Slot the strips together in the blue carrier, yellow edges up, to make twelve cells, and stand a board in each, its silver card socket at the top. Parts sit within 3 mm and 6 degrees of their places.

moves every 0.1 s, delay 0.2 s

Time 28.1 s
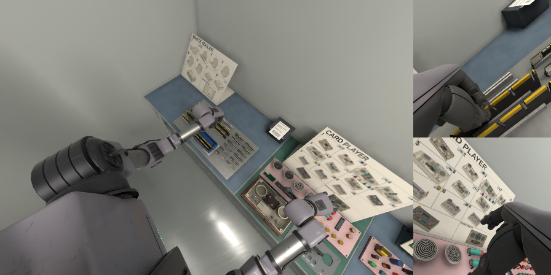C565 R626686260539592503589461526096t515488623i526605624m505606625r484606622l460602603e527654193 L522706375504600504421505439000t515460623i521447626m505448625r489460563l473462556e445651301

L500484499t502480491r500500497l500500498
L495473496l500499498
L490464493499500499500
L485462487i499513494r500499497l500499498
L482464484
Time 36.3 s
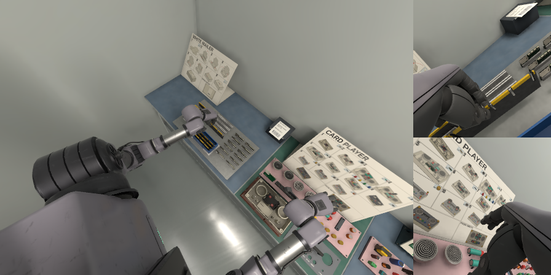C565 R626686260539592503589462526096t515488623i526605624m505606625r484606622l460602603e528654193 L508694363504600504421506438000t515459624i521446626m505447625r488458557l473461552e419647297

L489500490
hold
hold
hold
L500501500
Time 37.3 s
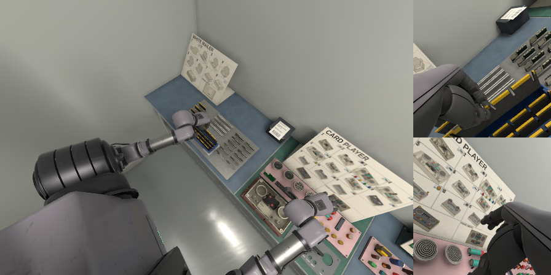C565 R627686260539592503589461526096t515488623i526605624m505606625r484606622l460602603e528654193 L501693356503600506421506439000t515459624i521446626m505447625r488458556l472460552e412645293

L500506500
L501506499
L501505499
L501503499
L500503500500500499500
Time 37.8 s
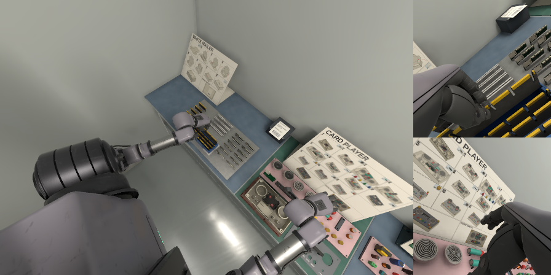C565 R626686260539592503589461526096t515488623i526605624m505606625r484606622l460602603e527654193 L501696356504600505422506438000t515459624i521446626m505447625r488458556l472460552e414646292

L499504500499500499500
L499506501498500499500
L499506502498500498500
hold
hold
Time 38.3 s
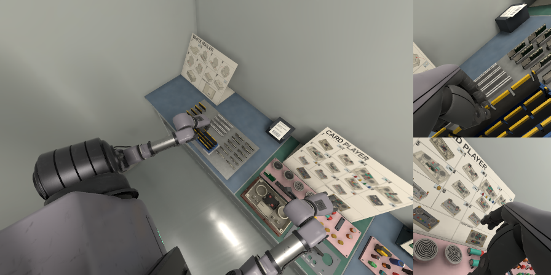C565 R626686260539592503589461526096t515488623i526605624m505606625r484606622l460602603e528654193 L501698356505600504422506438000t515459624i521446626m505447625r488458556l472460552e413646292

hold
L500507499t502482493i499511496m500508497l500499499
L500514499501500500500t501493498i500504499m500503499
L500516499t500501500i500499500m500499500l500501500
L500512500l500501501
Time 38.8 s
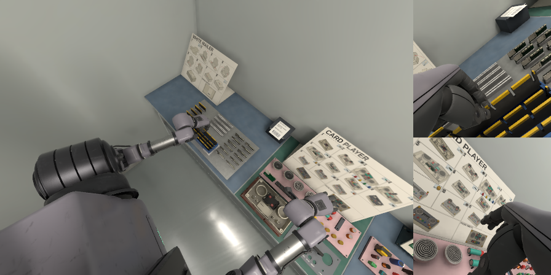C565 R626686260539592503589461526096t515488623i526605624m505606625r484606622l460602603e527654193 L501700356506600503422507438000t514459624i521446626m505446625r488458556l472460551e414647291

L500508501
L501504501t500501500i500499500m500499500
Lt500503500i500497500m500497500
L501500500t500504500i500496500m500496500
L501497500t500504500m500498500
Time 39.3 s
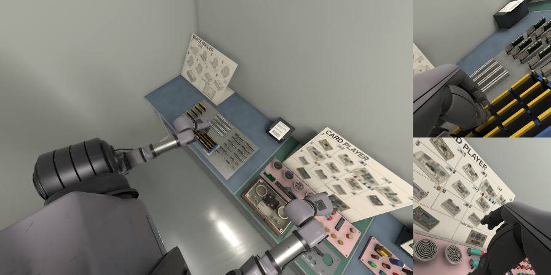C565 R626686260539592503589461526096t515488623i526605624m505606625r484606622l460602603e527654193 L501705356506600504422507438001t514461624i521444626m505445625r488458556l472461552e416648290

L500493500t500504500i500499500
L500488500m500501500
L500485502t500502500r500500501
L499485513t500501500r500501503l500501502
L497487526t501500500m500499500r500502506l500501504
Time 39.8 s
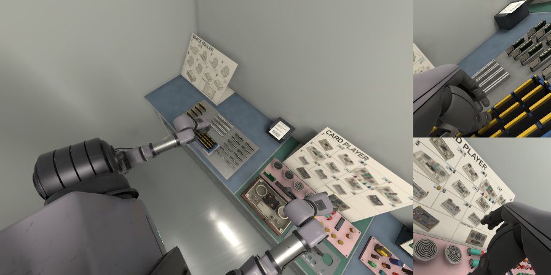C565 R626686260539592503589461526096t515488623i526605624m505606625r484606622l460602603e527654193 L501701357506600504422507438008t514465624i522441626m505442625r488458556l472461552e414647292

L496490540499500501500r500502507l500502505
L496492549l500501505
L495495555499500502500t500499500r500500504
L494498558l500500502
L494501559500500502500r500500502l500500501
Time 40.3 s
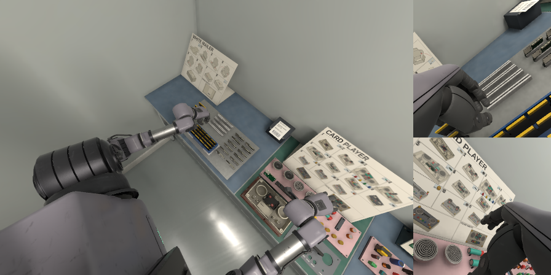C565 R627686260539592503589461526096t515488623i526605624m505606625r484606622l460602603e528654193 L500696374505600502422506438009t515466624i521441626m505442625r489460564l473463558e416640309

L495503556500500502500l500500501
L496506550
L496510542500500501500
L497514531500500501500
L498516519
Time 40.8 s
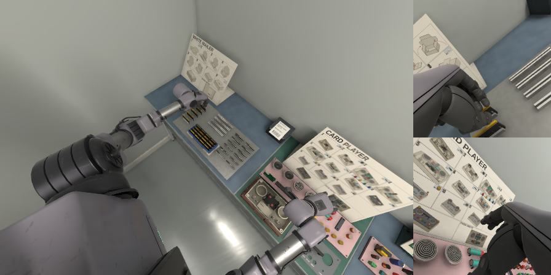C565 R627686260539592503588461526096t515488623i526605624m505606625r484606622l460602603e527654193 L497698402503600501421503438008t515465624i521441626m505442625r489460566l473462559e432635323

L499518508
L500518502
L501512500
hold
hold
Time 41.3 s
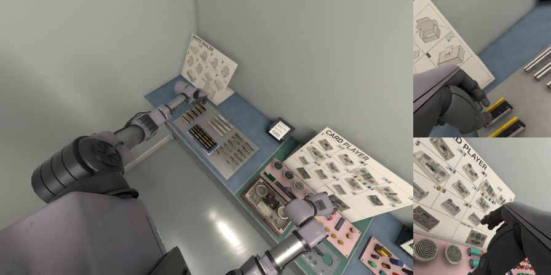C565 R626686260539592503589461526096t515488623i526605624m505606625r484606622l460602603e527654193 L496706409502600501421502438008t515465624i521441626m505442625r489460566l473462559e442635325

hold
L499500500t500499500i500503499m500501500
L499500501t500496500i499507499m500504500
L499499501500500501500
L500499501t500496500m500504500
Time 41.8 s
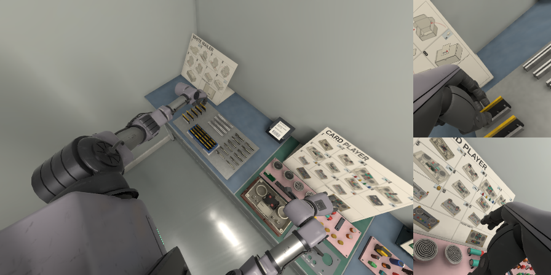C565 R627686260539592503589461526096t515488623i526605624m505606625r484606622l460602603e528654193 L496706409502600501421502438007t515464624i521442625m505442625r489460566l473462559e442635325

Lt500501500i500499500m500504500
Lt500499500i500501500m500499500
L499500499502500498500t501491497i500505498m500503498r500500499l500500499
L499500499503500497500t502482493i499509496m500506496r500500497l500500497
L499500499502500497500t502479491i499511495m500509495
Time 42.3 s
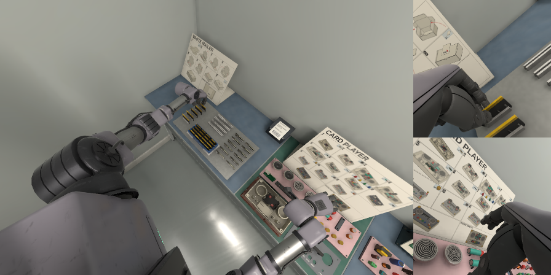C565 R627686260539592503589461526096t515488623i526605624m505606625r484606622l460602603e527654193 L496706410501600501421502438002t515463625i521446625m505446625r489460566l473462559e442635325

L500498500m500508496r500500497
L500492501r500500497l500500498
L500486499500502500500l500500498
L500481494500508500500t503482493i499511496r500500497l500500498
L501477488500516500500r500499497l500500498
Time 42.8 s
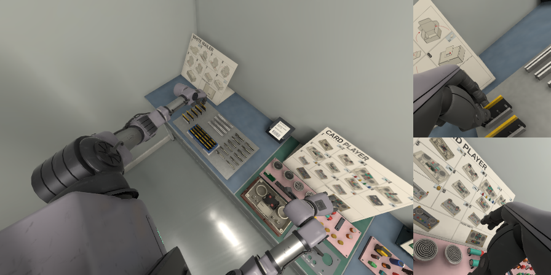C565 R627686260539592503589461526096t515488623i526605624m505606625r484606622l460602603e527654193 L496704410505600504421506438000t515459623i521446625m505447624r489460561l473462556e438635324

L501476482500525500500
L501476477500532500500r500499497l500499498
L500480473500537500500
L499483470499540500500
L499487469499542500500r500499499l500499499
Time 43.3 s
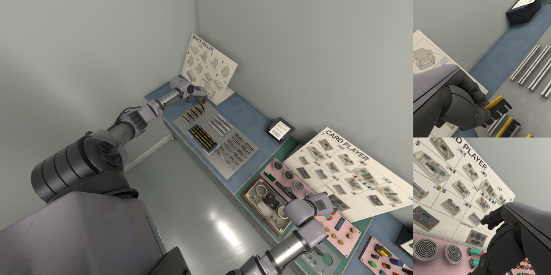C565 R626686260539592503589461526096t515488623i526605624m505606625r484606622l460602603e528654193 L496693401505600503404506473000t515460624i521447625m505447624r488459557l473462553e428628329

L500491470499542499500
L500497471499541499500
L500501471499540500500l500499499
L500504475499536500500
L501506478499532500500
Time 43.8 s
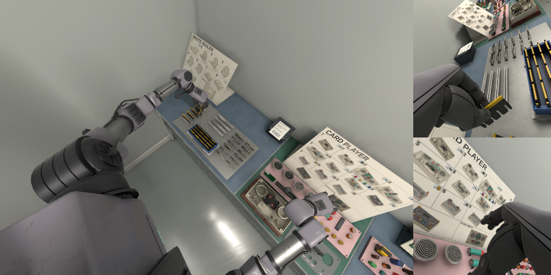C565 R626686260539592503589461526096t515488623i526605624m505606625r484606622l460602603e527654193 L496688386506600499410506543000t515460624i521447625m505447624r488458556l472461552e433626332

L501506484499525500500
L500505489500517501500
L500503494500509501500
hold
hold
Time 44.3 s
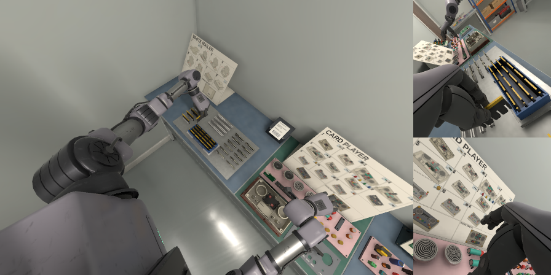C565 R627686260539592503589461526096t515488623i526605624m505606625r484606622l460602603e527654193 L496691377505600497437506578000t515460624i521447625m505447624r488458556l472460551e443629331

hold
L491499491499500501500
L482499482498500502500
L476500477
L476501478
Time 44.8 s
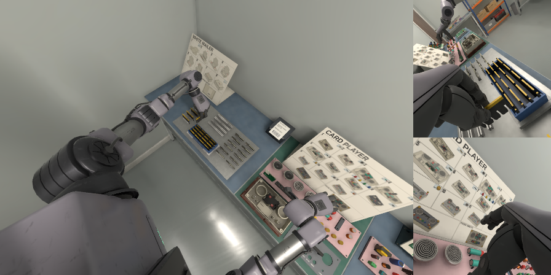C565 R627686260539592503588461526096t515488623i526605624m505606625r484606622l460602603e528654193 L494690375503600496438506579000t515460624i521447625m505447624r488458556l472460551e437629330

L482502483
L489504490
L497507496
L499510499
L500508500499500500500
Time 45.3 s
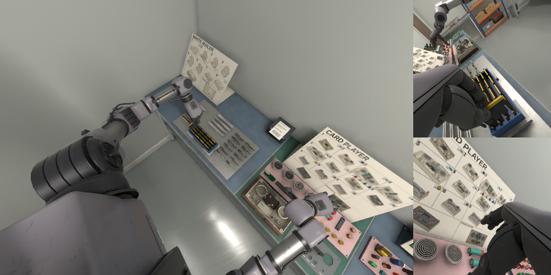C565 R627686260539592503589461526096t515488623i526605624m505606625r484606622l460602603e528654193 L485692366502600495438506578000t515460624i521447625m505447624r488458556l472460551e424627328

Li499512495
hold
hold
L500508500t502486494i499509496m500506497
L501516500500499499500t501495498i500503499m500502499
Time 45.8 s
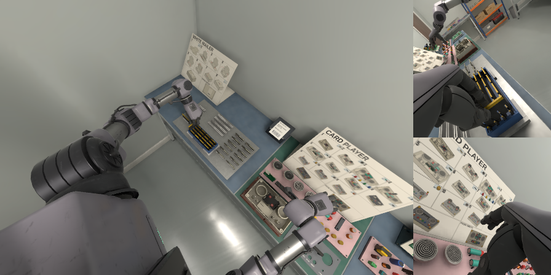C565 R626686260539592503589461526096t515488623i526605624m505606625r484606622l460602603e527654193 L485694366503600494438506578000t515460624i521447625m505447624r488458556l472460551e425628328

L501520500t500501500i500499500m500499500
L500516500
L500509500i500499500m500499500
Lt500501500i500499500m500499500
L500498501t500503500i500497500m500497500
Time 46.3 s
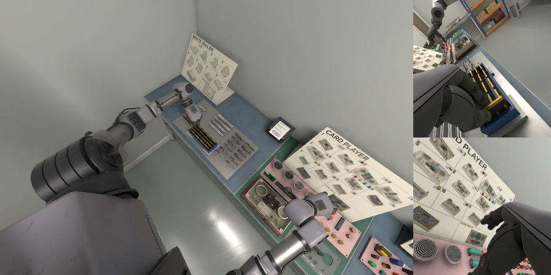C565 R626686260539592503589461526096t515488623i526605624m505606625r484606622l460602603e527654193 L485701366504600494438507578001t515462624i521445625m505446624r488458556l472460551e429632326

L500494502501499500500i500496500m500497500
L501492507501491501500r500501502l500501501
L501493514500482501500m500498500r500501505l500501504
L502493521500473501500t500501500i500499500m500498501r500502506
L503493527500468501500r500502506l500501505
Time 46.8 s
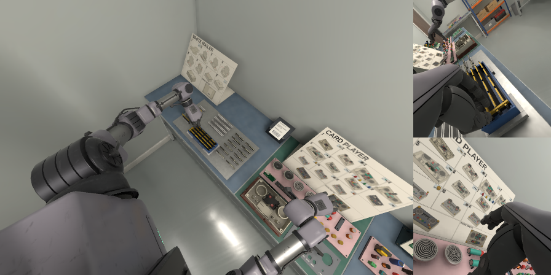C565 R626686260539592503589461526096t515488623i526605624m505606625r484606622l460602603e527654193 L485699368503600495431506573008t515464624i521441625m505442624r488458557l472461551e426630327

L504494531501463501500r500501505l500501504
L504496533501460501500t500501500r500500504l500501504
L504497535501458501500
L505498535501458500500
L505500535501458500500
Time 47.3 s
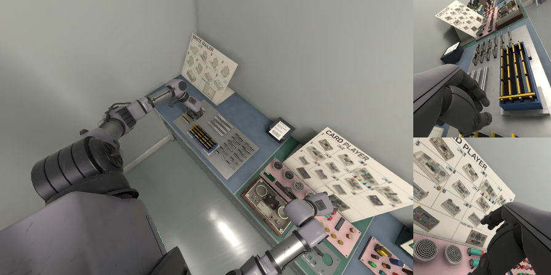C565 R626686260539592503589461526096t515488623i526605624m505606625r484606622l460602603e528654193 L487697383503600497402503520010t515465624i522441625m505441625r489460565l473462558e419625328

L505502532502461501500
L505505528502465501500
L505508524502470501500
L503512517501478501500
L502515511501486501500
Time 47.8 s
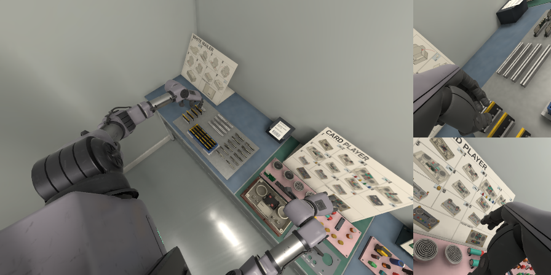C565 R627686260539592503589461526096t515488623i526605624m505606625r484606622l460602603e528654193 L489698399502600500411502454010t515466624i522441625m505441625r489460566l473462559e422631324

L501518505501493501500
L501518502
L500512500
hold
hold
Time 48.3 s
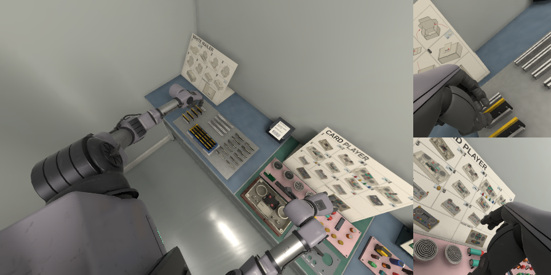C565 R627686260539592503589461526096t515488623i526605624m505606625r484606622l460602603e527654193 L490705403501600501421501438010t515466624i522441625m505441625r489460566l473462559e430636321

hold
L500500500t500499500i500502500m500502500
L499501501t500496500i500505500m500505500
Lm500505500
Lt500496500i499506500m500505500
Lt500496501i500505500m500505500
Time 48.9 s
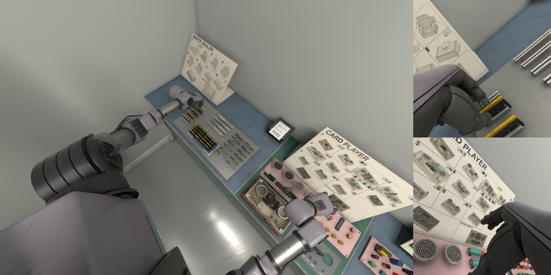C565 R626686260539592503589461526096t515488623i526605624m505606625r484606622l460602603e527654193 L489706403501600501421501438005t515464624i521443626m505444626r489460566l473462559e430636321

L500499500500500499500t500498501
L499500499501500498500t501493497i500504498m500503498r500500499
L499500499503500497500t502484493i499507496m500506496r500500497l500500498
Lt503478490i499510495m500508494
L499498500501500499500t503480491r500500497l500500497
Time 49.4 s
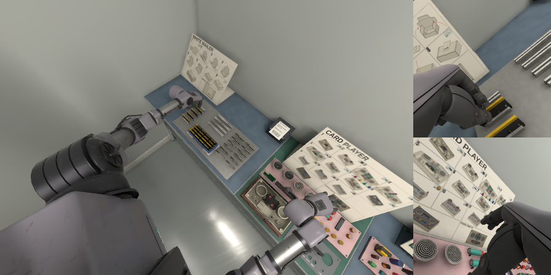C565 R626686260539592503589461526096t515488623i526605624m505606625r484606622l460602603e527654193 L489706403503600502421504438000t515462625i521447626m505448626r489460565l473462559e428636321

L500492500i499512496m500510495r500500497
L500486499500502500500l500500498
L503484494500508500500i499512495r500500497l500500498
L505484488500516500500
L508484481500525500500m500508496r500499497l500499498
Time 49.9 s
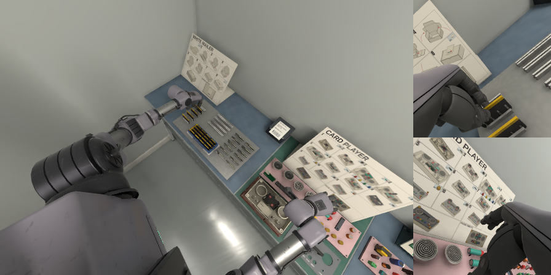C565 R626686260539592503589461526096t515488623i526605624m505606625r484606622l460602603e527654193 L489702403504600504420506440000t515460623i521447626m505448625r489460561l473462555e424634322

L509485477500532500500
L511487473500537500500
L513487471499540499500r500499498l500499498
L514488469499541499500
L514490468499542500500
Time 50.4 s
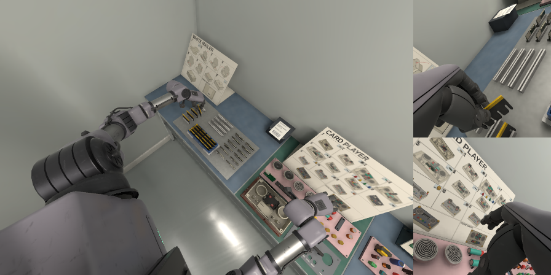C565 R626686260539592503589461526096t515488623i526605624m505606625r484606622l460602603e528654193 L494695392505600502401506488000t515460623i521447625m505448625r488459557l473461553e422628327

L513492468500541500500
L513493470499539500500
L511496473499536500500
L510498477499531500500
L507501482500524500500
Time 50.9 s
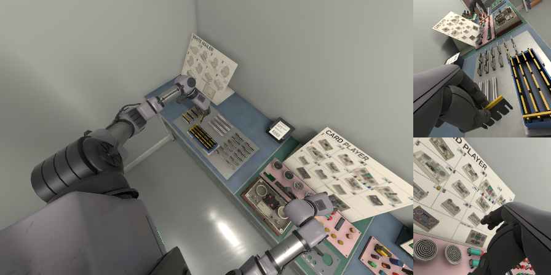C565 R626686260539592503589461526096t515488623i526605624m505606625r484606622l460602603e527654193 L500690376506600498417506555000t515460623i521447625m505448625r488458556l472460552e435630329

L505502487500516500500
L503502492499509501500
hold
L500500500
L499500501500500500500
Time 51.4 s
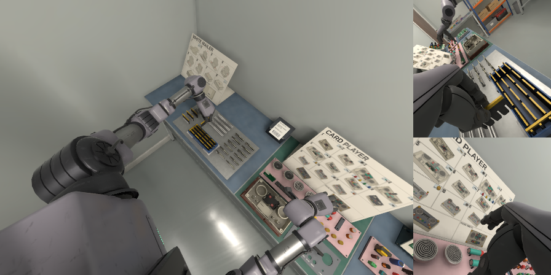C565 R626686260539592503589461526096t515488623i526605624m505606625r484606622l460602603e527654193 L503691369505600496439506579000t515460623i521447625m505448625r488458556l472460552e443633327

hold
hold
L492499490499500499500
L482499481497500498500
L475500477497500498500
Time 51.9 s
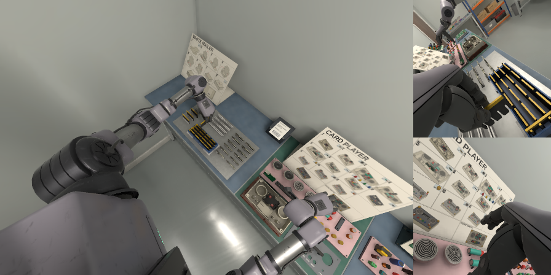C565 R627686260539592503589461526096t515488623i526605624m505606625r484606622l460602603e527654193 L503691369505600496439506579000t515460623i521447625m505448625r488458556l472460552e441633327

L476501479
L483502484
L489505489
L495508495
L499510499
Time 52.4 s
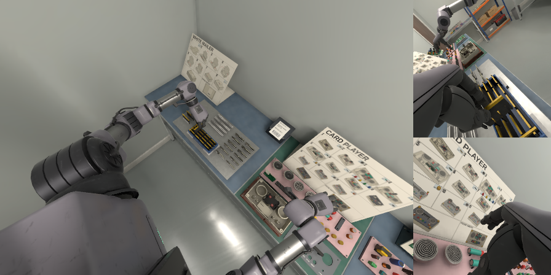C565 R626686260539592503589461526096t515488623i526605624m505606625r484606622l460602603e528654193 L493691358507600493439510579000t515460623i521447625m505448625r488458556l472460552e423630325

L500507500
hold
hold
hold
hold
L501508500t501490497i500506498m500504498
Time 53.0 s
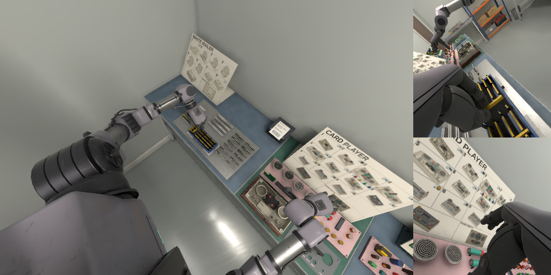C565 R626686260539592503589461526096t515488623i526605624m505606625r484606622l460602603e527654193 L492694358507599493439510579000t515460623i521447625m505448625r488458556l472460552e424631324

L501516500t500501500i500501500m500501500
L501520500i500499500m500499500
L500517500
L499510500t500500499i500499500m500499500
L500503500i500499500m500499500
